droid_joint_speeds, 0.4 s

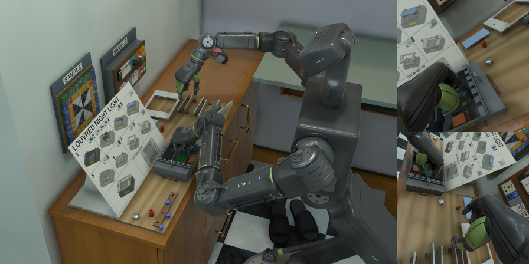R joints 89 59 -88 80 113 -62 -41, 548 -299 143, 0 1 -100, 55 83 0, 36, tips 15 11 124, 15 82 126, 6 43 74, -10 40 66, -22 39 59. L joints 53 4 -68 95 15 -89 70, 497 -92 46, 7 -12 -99, -100 5 -8, 2, tips 15 -34 124, 16 -57 126, 7 -45 66, -10 -42 58, -21 -41 53. Torso joints 355. Base. Camera 59 1225 1181, 22 -76 -61, -96 -29 2

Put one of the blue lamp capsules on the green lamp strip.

[0.00, 0.00, 0.00, 0.00, 0.00, 0.00, 0.00, 0.62, 0.000, 0.000, 0.000, 0.000, 0.000, 0.000, 0.000, 0.000, 0.000, 0.000, 0.000, 0.000, 0.000, 0.000, 0.000, 0.00, 0.00, 0.00, 0.00, 0.00, 0.00, 0.00, 0.91, -0.001, 0.024, 0.003, -0.003, -0.026, 0.005, 0.000, 0.000, 0.000, 0.000, 0.000, 0.000, 0.000, 0.000, 0.000, 0.000, 0.000, 0.000, 0.000]
